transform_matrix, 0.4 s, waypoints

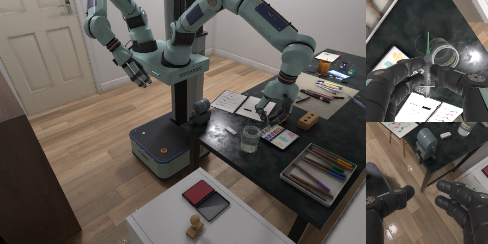R 386 352 977, -43 44 -79, 61 79 11, 35, tips 0 -33 177, 15 25 178, -15 25 178. L 148 843 911, -1 -14 -99, 75 -65 9, 7, tips 0 16 177, 15 -13 179, -15 -15 178. Camera 883 1191 1443, -52 -61 -59, -76 65 -1
right matrix: -0.671 0.606 -0.426 0.386 0.434 0.788 0.437 0.352 0.601 0.108 -0.792 0.977; gripper: 0.035; thumb: 0.000 -0.033 0.177; index: 0.015 0.025 0.178; middle: -0.015 0.025 0.178
left matrix: 0.659 0.752 -0.007 0.148 0.744 -0.652 -0.144 0.843 -0.113 0.090 -0.989 0.911; gripper: 0.007; thumb: 0.000 0.016 0.177; index: 0.015 -0.013 0.179; middle: -0.015 -0.015 0.178

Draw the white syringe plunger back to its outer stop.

right matrix: -0.419 0.780 -0.464 0.304 0.466 0.624 0.628 0.440 0.779 0.047 -0.625 0.977; gripper: 0.026; thumb: 0.000 -0.027 0.177; index: 0.015 0.023 0.178; middle: -0.015 0.023 0.178
left matrix: 0.227 0.973 0.039 0.147 0.947 -0.212 -0.242 0.767 -0.227 0.092 -0.969 0.921; gripper: 0.000; thumb: 0.000 0.009 0.174; index: 0.015 -0.007 0.177; middle: -0.015 -0.011 0.176
